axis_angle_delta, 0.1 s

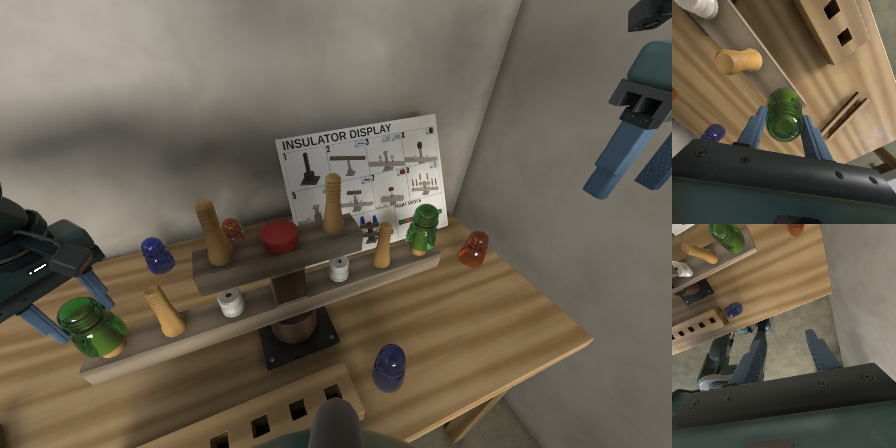R 372 -298 376, 1 0 -100, 24 -97 0, 59. L 331 335 192, 0 -1 -100, -88 48 0, 46. Base. Head 0 40. Camera 114 0 534, 76 0 -64, 0 -100 0

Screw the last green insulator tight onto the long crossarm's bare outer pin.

right position: 0.0 0.0 0.0
left position: 0.0 0.0 0.0; rotation: 0.00 0.00 -1.00 20.5; gripper: 3.8
head: 0.2 0.1
